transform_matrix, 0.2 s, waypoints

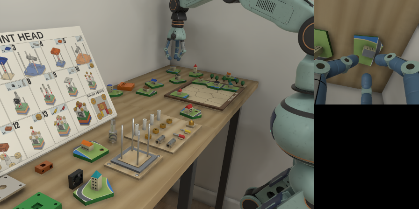R 606 -288 77, 0 0 -100, 97 -24 0, 31, tips 0 -23 146, 21 12 147, -21 12 147. Base. Camera -28 1026 380, 45 -82 -36, -86 -50 7
matrix: 0.238 0.971 -0.001 0.606 0.971 -0.238 0.002 -0.288 0.002 -0.002 -1.000 0.077; gripper: 0.031; thumb: 0.000 -0.023 0.146; index: 0.021 0.012 0.147; middle: -0.021 0.012 0.147
base: 0.000 0.000 0.000

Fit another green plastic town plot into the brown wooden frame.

matrix: 0.050 0.999 -0.003 0.606 0.999 -0.050 0.002 -0.285 0.002 -0.003 -1.000 0.029; gripper: 0.032; middle: -0.021 0.013 0.147
